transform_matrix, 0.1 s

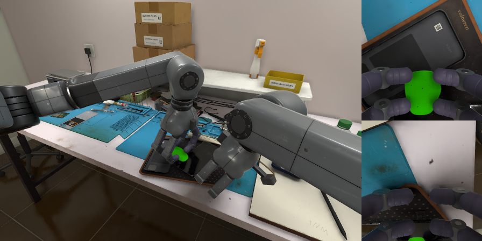R 547 175 15, -4 41 -91, -100 -9 1, 19, tips 22 -19 156, 22 19 156, -22 19 156, -22 -19 156. L 546 327 15, -1 12 -99, 99 10 0, 24, tips 22 22 155, 22 -21 155, -22 -23 157, -22 24 156. Camera 219 -45 422, 59 63 -50, 73 -68 1
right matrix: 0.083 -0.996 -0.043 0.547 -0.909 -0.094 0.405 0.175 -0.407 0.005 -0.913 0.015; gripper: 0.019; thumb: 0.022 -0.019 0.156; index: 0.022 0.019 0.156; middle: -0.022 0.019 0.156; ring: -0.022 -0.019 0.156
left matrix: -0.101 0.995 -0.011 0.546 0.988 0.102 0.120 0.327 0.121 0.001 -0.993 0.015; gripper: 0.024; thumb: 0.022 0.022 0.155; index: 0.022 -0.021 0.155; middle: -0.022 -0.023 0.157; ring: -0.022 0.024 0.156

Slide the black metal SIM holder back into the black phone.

right matrix: 0.096 -0.995 -0.033 0.548 -0.946 -0.102 0.307 0.178 -0.309 0.002 -0.951 0.013; index: 0.022 0.019 0.155; middle: -0.022 0.019 0.155
left matrix: -0.101 0.995 -0.011 0.546 0.988 0.101 0.121 0.328 0.121 0.001 -0.993 0.014; gripper: 0.009; thumb: 0.022 0.021 0.154; index: 0.022 -0.017 0.154; middle: -0.022 -0.016 0.154; ring: -0.022 0.017 0.154
